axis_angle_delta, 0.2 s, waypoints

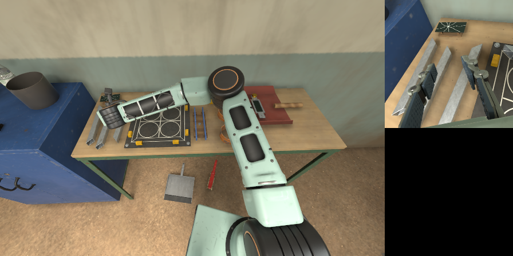R 392 651 920, 51 62 -60, 77 -64 -1, 52. Base. Camera -7 154 1453, 59 16 -79, 26 -97 0

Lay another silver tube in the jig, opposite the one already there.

position: -3.0 2.7 -0.1; rotation: 0.01 -0.05 -1.00 9.0; gripper: 5.6
